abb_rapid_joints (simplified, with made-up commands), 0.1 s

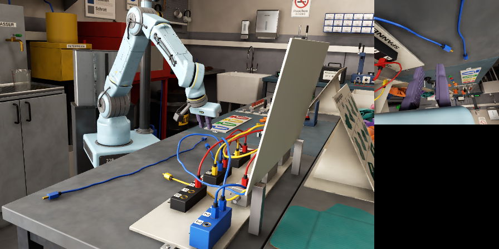R joints -16 27 0 101 9 70 -137, 504 206 111, -18 37 -91, -89 -46 -2, 21. Torso joints 457. Camera 1506 -349 393, -87 43 -24, 43 90 4
MoveAbsJ [-16.0,26.7,-0.4,101.0,8.8,70.4,-137.3], v10, fine, tool0;
g_MoveTo 21.4;
Set_torso [456.8];

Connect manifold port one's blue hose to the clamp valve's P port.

MoveAbsJ [-17.9,29.8,2.9,99.0,1.5,75.7,-151.5], v300, fine, tool0;
